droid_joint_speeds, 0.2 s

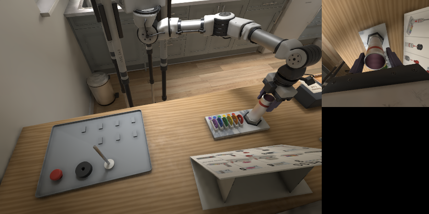R joints -61 97 86 67 85 96 -77, 804 284 1028, 0 0 -100, 94 -34 0, 61. Torso joints 684. Base. Camera 979 -298 1533, -56 27 -78, 45 89 -1

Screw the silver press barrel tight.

[0.00, 0.00, 0.00, 0.00, 0.00, 0.00, 0.05, 0.49, 0.000, 0.000, 0.000, 0.00]
